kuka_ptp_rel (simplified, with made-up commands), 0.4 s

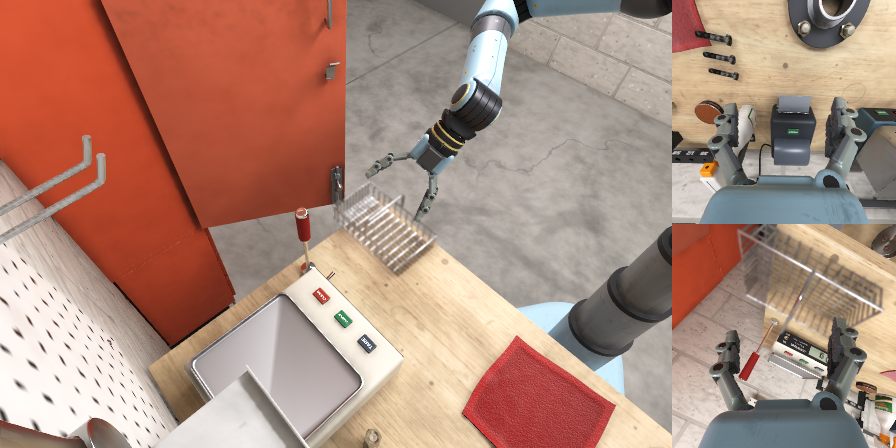R joints -21 65 124 26 -65 17, 405 -463 1019, 55 -22 -81, -26 87 -41, 104. L joints 53 0 62 0 -114 0, 614 241 1083, 0 0 -100, 0 100 0, 104. Torso joints 590. Camera 850 -119 1675, -39 -45 -80, -75 66 -1

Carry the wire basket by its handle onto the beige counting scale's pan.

R: PTP_REL {A1 -0.90, A2 -7.05, A3 1.68, A4 -11.31, A5 0.35, A6 0.16}
